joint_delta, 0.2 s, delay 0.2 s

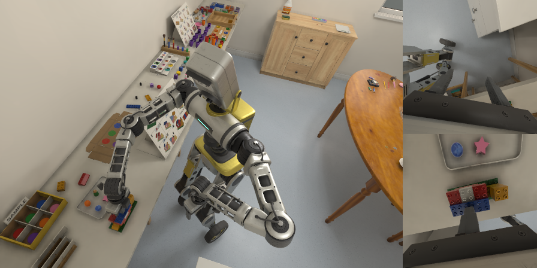R joints 75 3 -87 55 -104 83 106, 527 -3 877, 0 0 -100, -81 -59 0, 0. L joints 96 64 -110 141 81 -79 -9, 279 210 947, 0 0 -100, 100 7 0, 74. Torso joints 451. Base. Camera 588 495 1892, -47 -49 -74, -79 60 10

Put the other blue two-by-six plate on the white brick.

R501524501536500504511540 L499499499500499500502500 B500500500
